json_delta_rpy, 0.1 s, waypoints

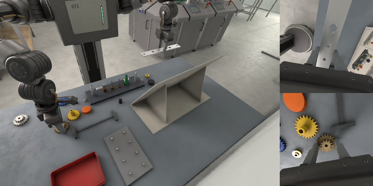R 589 -311 872, 0 0 -100, 100 -1 0, 48. L 428 327 997, 0 0 -100, 100 0 0, 39. Base. Camera 1010 -214 1401, -57 40 -71, 52 85 6

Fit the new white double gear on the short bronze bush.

{"right": {"position": {"x": -1.4, "y": -1.1, "z": 12.0}}, "left": {"position": {"x": -0.2, "y": 0.1, "z": 0.7}, "rotation": {"roll": 0.1, "pitch": 0.0, "yaw": 0.0}, "grip": 0.26}, "base": {"forward": 0.7, "left": 0.0, "turn_left": 0.1}}
